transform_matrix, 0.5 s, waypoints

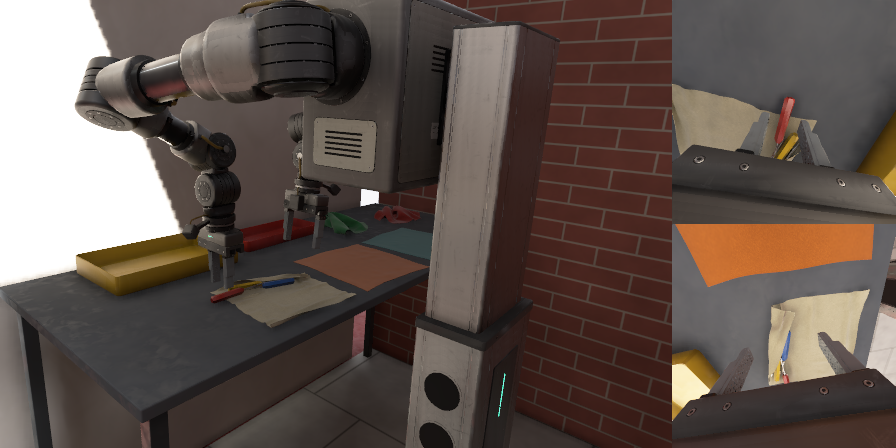R 399 -109 111, 0 14 -99, -100 0 0, 91. L 431 113 53, -1 -2 -100, 100 -5 -1, 41. Base. Camera -392 718 448, 62 -75 -25, -76 -64 4
right matrix: 0.001 -1.000 0.000 0.399 -0.990 -0.001 0.138 -0.109 -0.138 0.000 -0.990 0.111; gripper: 0.091
left matrix: 0.048 0.999 -0.007 0.431 0.999 -0.048 -0.023 0.113 -0.023 -0.006 -1.000 0.053; gripper: 0.041
base: 0.000 0.000 0.000

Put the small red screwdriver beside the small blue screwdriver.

right matrix: 0.000 -1.000 0.001 0.398 -0.990 0.000 0.138 -0.108 -0.138 -0.001 -0.990 0.112
left matrix: 0.051 0.999 -0.003 0.435 0.999 -0.051 -0.018 0.114 -0.018 -0.002 -1.000 0.015
base: 0.000 0.000 -0.001
